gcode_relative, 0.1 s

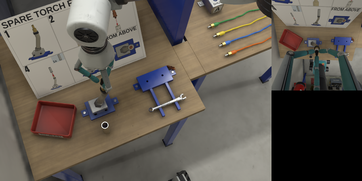R 526 90 209, 0 1 -100, -42 -91 -1, 18, tips 0 -15 199, 13 8 200, -13 8 200. Camera 183 125 980, 34 -14 -93, -35 -94 1

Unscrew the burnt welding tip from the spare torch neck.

G91 G1 X0.1 Y0.3 Z0.1 A0.0 B-0.1 C-11.6 S17.7
